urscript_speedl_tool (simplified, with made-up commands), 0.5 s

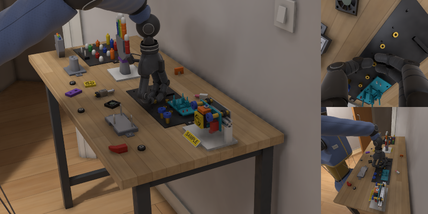R -62 746 1635, 0 100 0, 51 0 86, 3, tips 0 -14 158, 15 9 159, -15 13 160. Base. Camera 759, -2 42 91, 100 5 0

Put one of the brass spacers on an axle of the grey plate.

speedl(in_tool([-0.004, -0.022, -0.075, 0.00, 0.00, 0.00]), a=5)
rq_move(253)
set_thumb([0.000, 0.000, 0.000])
set_index([0.000, 0.000, 0.000])
set_middle([0.000, 0.000, 0.000])
set_base([0.000, 0.000, 0.000])
